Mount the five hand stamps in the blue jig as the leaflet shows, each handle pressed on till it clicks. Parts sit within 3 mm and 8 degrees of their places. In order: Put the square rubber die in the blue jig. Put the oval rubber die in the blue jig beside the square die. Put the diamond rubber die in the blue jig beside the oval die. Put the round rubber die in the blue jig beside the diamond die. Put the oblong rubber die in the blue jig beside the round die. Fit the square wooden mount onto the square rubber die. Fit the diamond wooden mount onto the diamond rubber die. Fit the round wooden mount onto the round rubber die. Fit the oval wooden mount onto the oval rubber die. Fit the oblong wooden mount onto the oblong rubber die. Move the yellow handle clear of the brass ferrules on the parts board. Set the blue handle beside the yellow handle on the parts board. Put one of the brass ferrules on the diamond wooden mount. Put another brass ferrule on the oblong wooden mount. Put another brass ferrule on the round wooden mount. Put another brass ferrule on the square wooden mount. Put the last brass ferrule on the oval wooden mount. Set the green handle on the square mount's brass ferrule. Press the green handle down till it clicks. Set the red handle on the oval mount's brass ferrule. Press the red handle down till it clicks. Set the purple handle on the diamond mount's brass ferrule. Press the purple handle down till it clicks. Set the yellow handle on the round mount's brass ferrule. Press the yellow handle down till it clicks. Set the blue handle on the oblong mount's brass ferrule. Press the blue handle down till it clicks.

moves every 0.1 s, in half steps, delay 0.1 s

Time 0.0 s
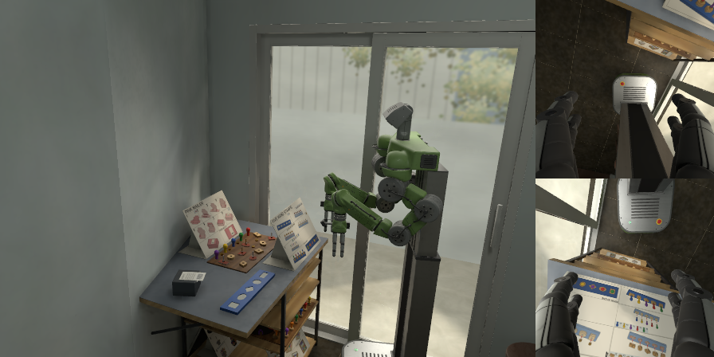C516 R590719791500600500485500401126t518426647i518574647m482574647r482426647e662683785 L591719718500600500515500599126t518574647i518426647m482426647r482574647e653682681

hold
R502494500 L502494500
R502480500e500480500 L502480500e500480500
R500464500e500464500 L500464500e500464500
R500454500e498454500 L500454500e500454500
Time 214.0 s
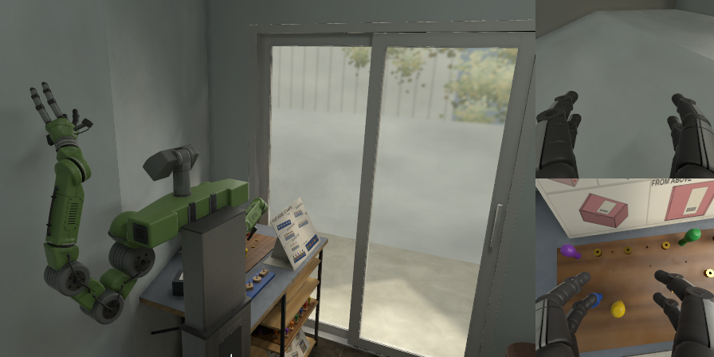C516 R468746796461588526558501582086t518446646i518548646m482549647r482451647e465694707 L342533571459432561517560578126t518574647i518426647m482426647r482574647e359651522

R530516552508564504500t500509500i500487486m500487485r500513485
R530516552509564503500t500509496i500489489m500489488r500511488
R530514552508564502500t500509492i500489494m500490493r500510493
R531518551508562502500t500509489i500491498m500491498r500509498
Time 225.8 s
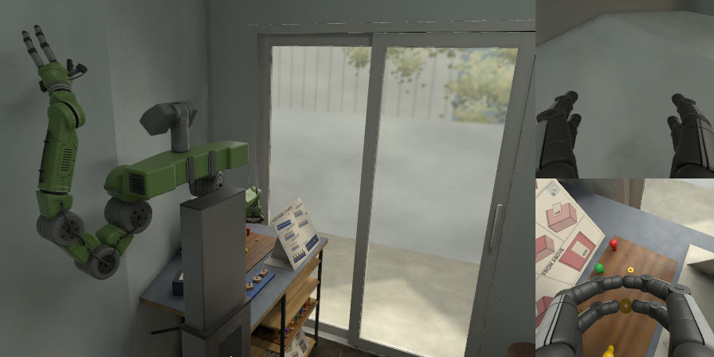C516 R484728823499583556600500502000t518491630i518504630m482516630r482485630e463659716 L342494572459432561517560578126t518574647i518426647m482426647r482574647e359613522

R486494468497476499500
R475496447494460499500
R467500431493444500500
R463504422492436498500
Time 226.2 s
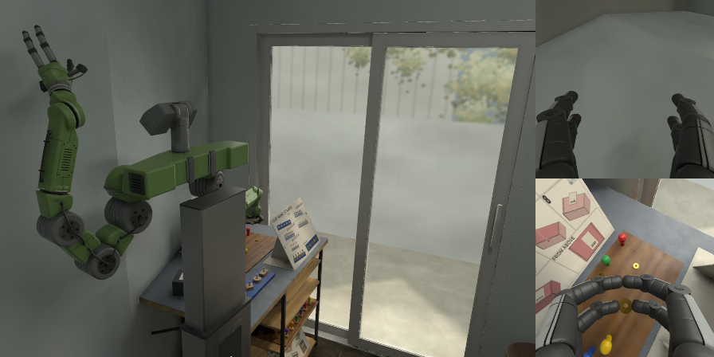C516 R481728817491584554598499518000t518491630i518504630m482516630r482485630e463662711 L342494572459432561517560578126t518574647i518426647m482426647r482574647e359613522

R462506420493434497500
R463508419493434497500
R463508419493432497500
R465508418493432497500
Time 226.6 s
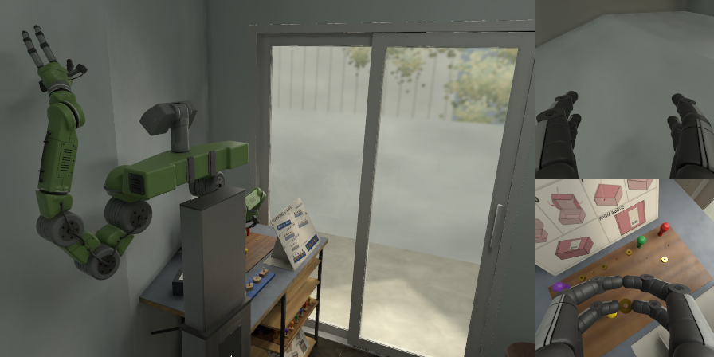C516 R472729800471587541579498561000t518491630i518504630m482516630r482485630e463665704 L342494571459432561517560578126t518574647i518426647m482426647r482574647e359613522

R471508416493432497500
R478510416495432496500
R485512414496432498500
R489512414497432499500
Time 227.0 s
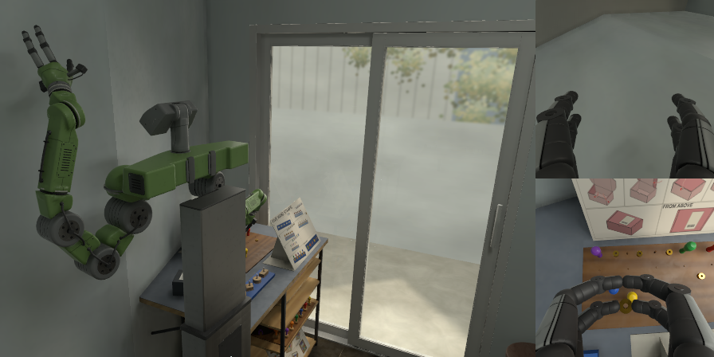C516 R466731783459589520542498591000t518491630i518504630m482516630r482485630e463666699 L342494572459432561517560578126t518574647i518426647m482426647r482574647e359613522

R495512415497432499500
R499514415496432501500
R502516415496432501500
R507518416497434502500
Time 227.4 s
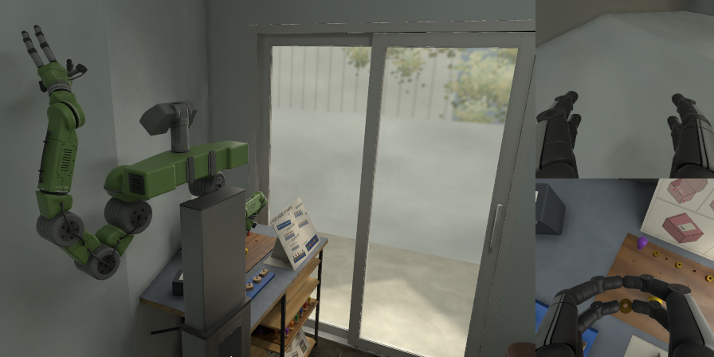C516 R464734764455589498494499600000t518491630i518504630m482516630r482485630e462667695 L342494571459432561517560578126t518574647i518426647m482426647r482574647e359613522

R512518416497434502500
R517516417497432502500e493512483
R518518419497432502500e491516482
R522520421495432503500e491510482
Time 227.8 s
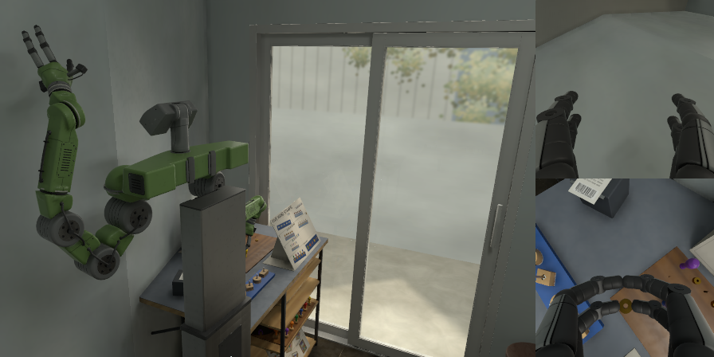C516 R466737746461589477448499585000t518491630i518504630m482516630r482485630e461669691 L342494571459432561517560578126t518574647i518426647m482426647r482574647e359613522

R525520421494432502500e489506479
R528520419494434502500
R529520421494434502500
R529520424494432502500
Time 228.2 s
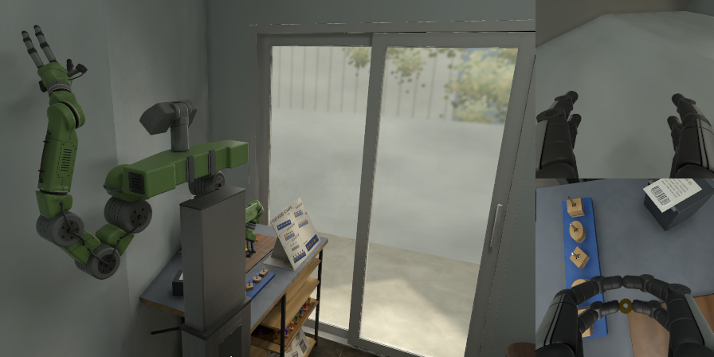C516 R472741729475588459414500551000t518491630i518504630m482516630r482485630e458672686 L342494571459432561517560578126t518574647i518426647m482426647r482574647e359613522

R529520424493432500500
R530520425492434498500i500497499
R529520428492434498500
R529520428494434499500
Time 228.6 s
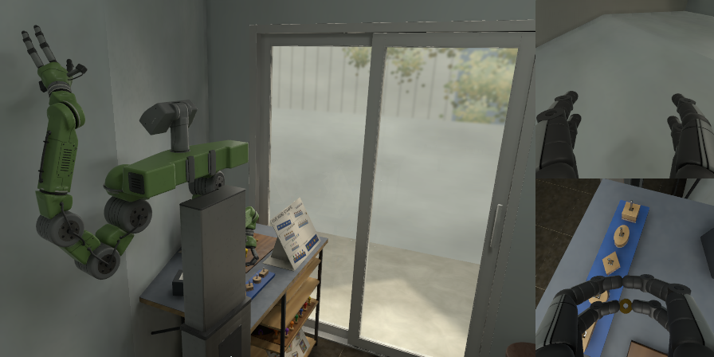C516 R479745713498586448400500505000t518491630i518504630m482516630r482485630e453679675 L342494571459432561517560578126t518574647i518426647m482426647r482574647e359613522

R528522429494434499500
R523522437493444497500
R519520449496456498500
R512514468499472498500
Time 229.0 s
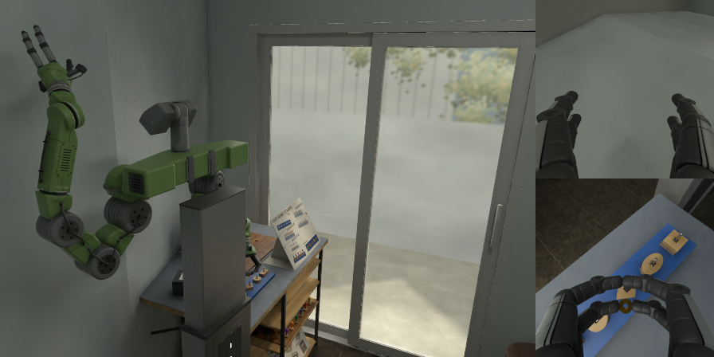C516 R485750699522584450408500460000t518491630i518504630m482516630r482485630e446692658 L342494571459432561517560578126t518574647i518426647m482426647r482574647e359613522

R506506487499486498500
hold
hold
hold
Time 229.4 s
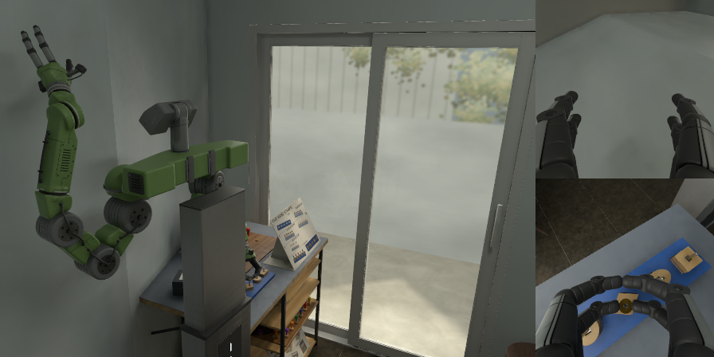C516 R487751694529583453415500448000t518491630i518504630m482516630r482485630e443695652 L342494571459432561517560578126t518574647i518426647m482426647r482574647e359613522

hold
R499502503
Re504454509
R501500502
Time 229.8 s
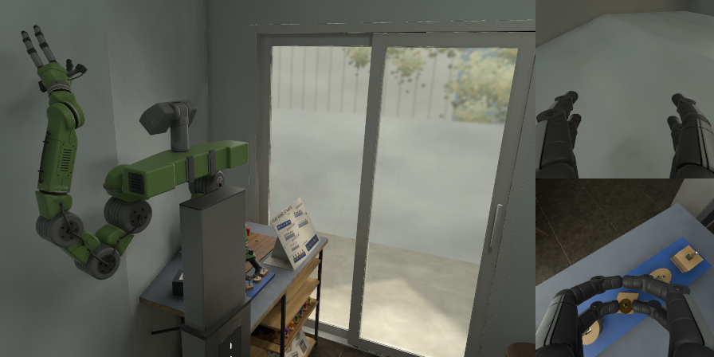C516 R487752695529583453415500448000t518491630i518504630m482516630r482485630e444695652 L342494571459432561517560578126t518574647i518426647m482426647r482574647e359613522

R501500502i500498498
hold
hold
Ri500498499
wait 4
R502502499
R503506498
R502512499
R500518500
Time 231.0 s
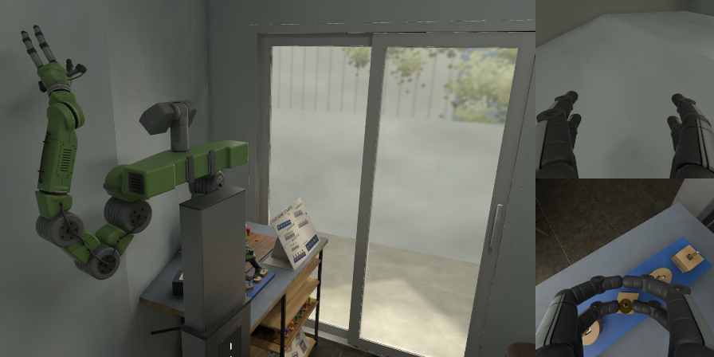C516 R487752695529583453415500448000t518491630i518504630m482516630r482485630e444695652 L342494571459432561517560578126t518574647i518426647m482426647r482574647e359613522

R500522500
R501522502
R502520499
R500518500
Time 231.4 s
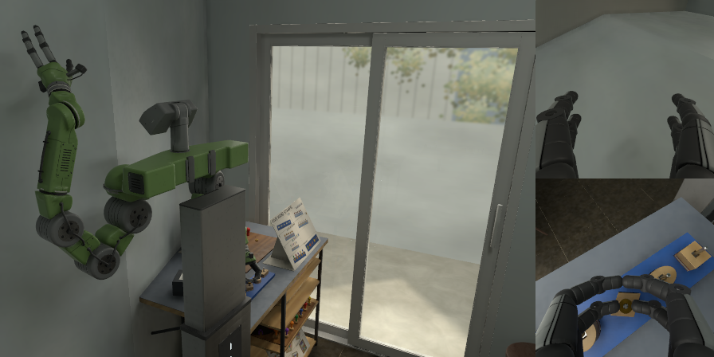C516 R487757695529583452415500448000t518491630i518504630m482516630r482485630e444696653 L342494571459432561517560578126t518574647i518426647m482426647r482574647e359613522

R501512502
R501504502
hold
hold
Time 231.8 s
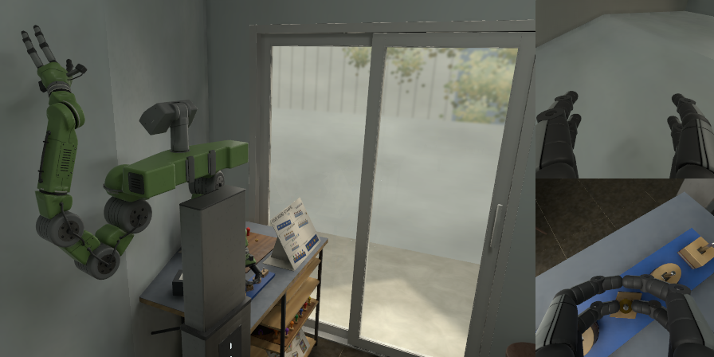C516 R487759695529583452415500448000t518491630i518504630m482516630r482485630e444697653 L342494571459432561517560578126t518574647i518426647m482426647r482574647e359613522

hold
hold
Rt500499500i500501500m500499500r500501500
Rt500492501i500510501m500503500r500496500
Rt500487501i500517501m500506501r500493501
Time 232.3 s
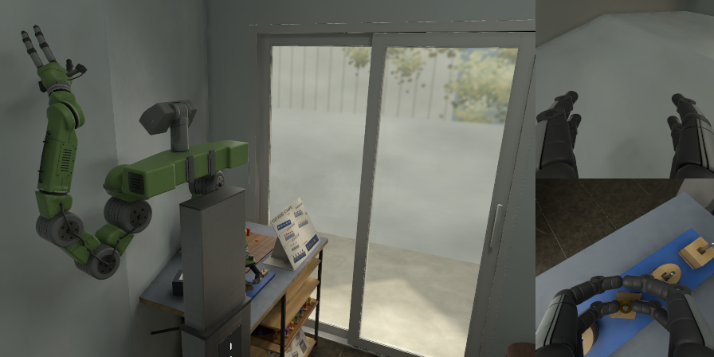C516 R487759695529583453415500448000t518490630i518505630m482516630r482485630e444697653 L342494571459432561517560578126t518574647i518426647m482426647r482574647e359613522

Ri500516500m500506500r500493500
Rt500493500
Rm500503500r500497500
hold
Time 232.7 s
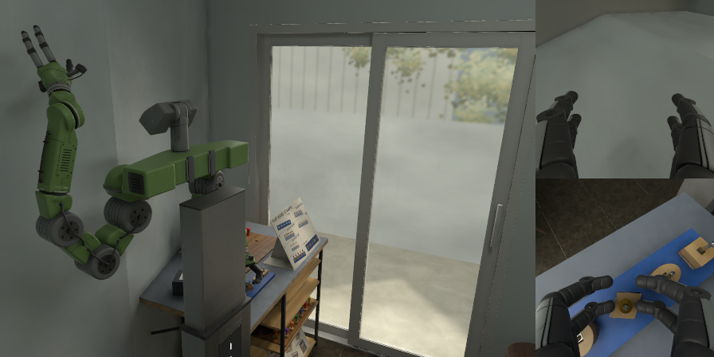C516 R487759695529583453415500448028t518478631i518522630m482522630r482478630e444697653 L342494571459432561517560578126t518574647i518426647m482426647r482574647e359613522

hold
hold
Rm500501501
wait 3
R501470502500502500500
R498438508501508502500
R495428532507528503500
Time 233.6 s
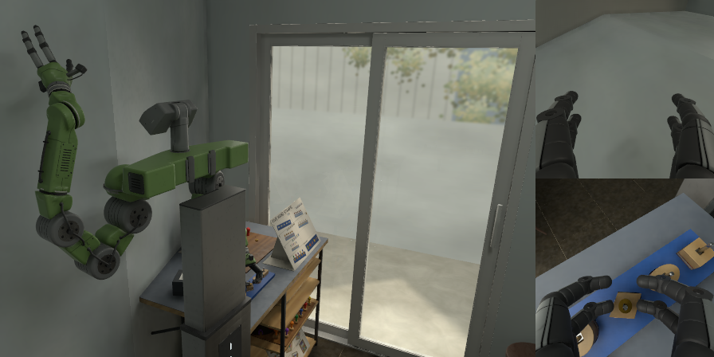C516 R487757695529583452414500448029t518477631i518523630m482523631r482477630e444696653 L342494571459432561517560578126t518574647i518426647m482426647r482574647e359613522

R490434557511548505500m500499500
R487442571513560506500
R486450574515562505500
R484454575514562503500
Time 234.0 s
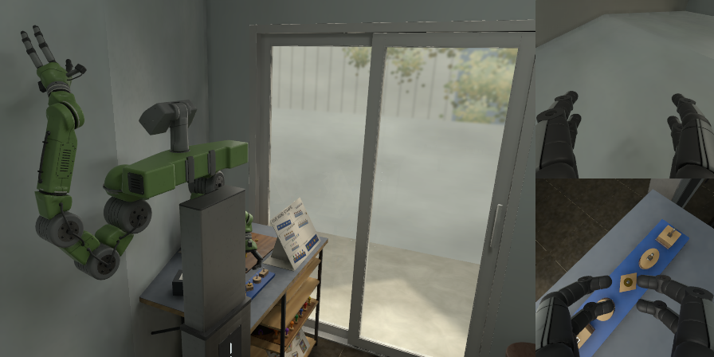C516 R484743705513587453403501476029t518477631i518523630m482523631r482477630e448686663 L341494571459432561517560578126t518574647i518426647m482426647r482574647e359613522

R484456575516562502500
R483456576516564499500
R483456576515564497500
R485456579512562497500
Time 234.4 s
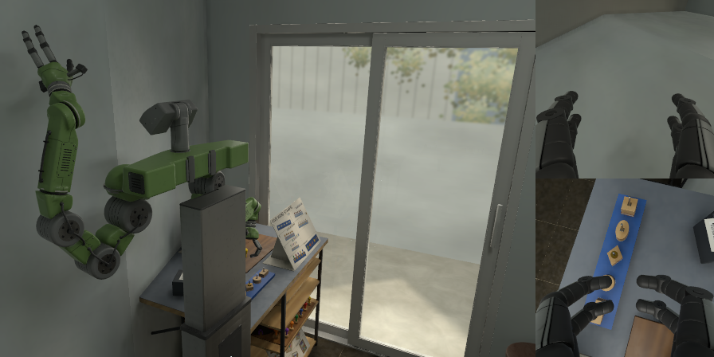C516 R480734721492592462402501522029t518477631i518523630m482522631r482477630e454672675 L342494571459432561517560578126t518574647i518426647m482426647r482574647e359613522

R489460581509562496500
R491462585506564498500
R492464586504564499500
R495464587503564501500
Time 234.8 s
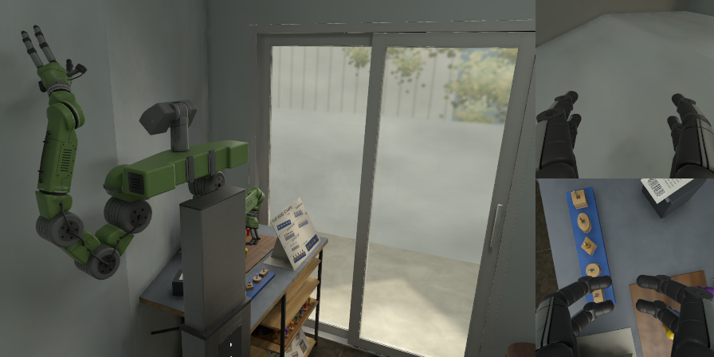C516 R476725739480594474423501564029t518477631i518523630m482522631r482477630e458663685 L342494571459432561517560578126t518574647i518426647m482426647r482574647e359613522

R498466588501564502500e523470550
R500466588501564502500
R502468587501564504500
R503470589500564507500
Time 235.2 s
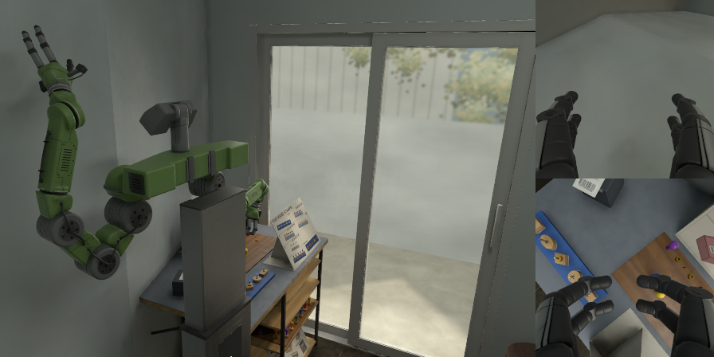C516 R475718759470594486461501592029t518477631i518523630m482522631r482477630e463655697 L342494571459432561517560578126t518574647i518426647m482426647r482574647e359613522

R506472589500564507500
R509472590503564508500
R510474589504562509500
R512474588505562511500
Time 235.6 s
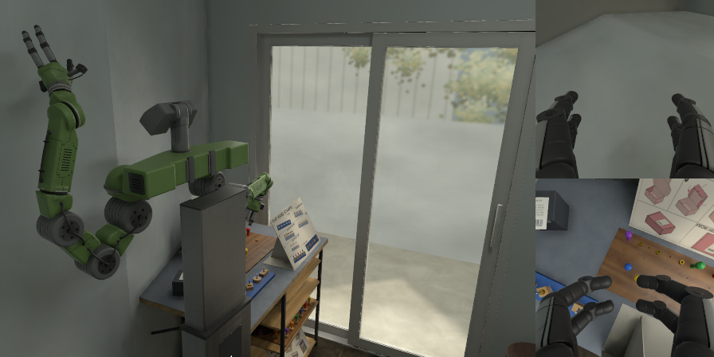C516 R476712778461592501507502600029t518477631i518523630m482522631r482477630e469648707 L342494572459432561517560578126t518574647i518426647m482426647r482574647e359613522

R515474588508564512500
R517476587510564512500
R517478584512562511500
R519478583512562511500
